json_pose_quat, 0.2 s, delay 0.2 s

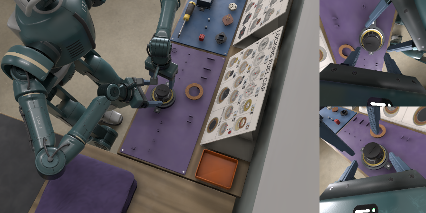R 409 -49 63, 53 56 -64, 72 -69 -1, 92. L 433 -10 104, 0 1 -100, -99 16 1, 69. Base. Camera 696 -619 1182, -19 42 -89, 93 36 -3
{"right": {"position": [0.409, -0.049, 0.063], "rotation": [0.170, -0.833, -0.355, -0.389], "gripper": 0.092}, "left": {"position": [0.433, -0.010, 0.104], "rotation": [0.001, -0.650, 0.760, 0.004], "gripper": 0.069}, "base": [0.000, 0.000, 0.000]}

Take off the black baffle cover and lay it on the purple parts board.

{"left": {"position": [0.437, -0.021, 0.081], "rotation": [0.000, -0.744, 0.668, 0.004]}}
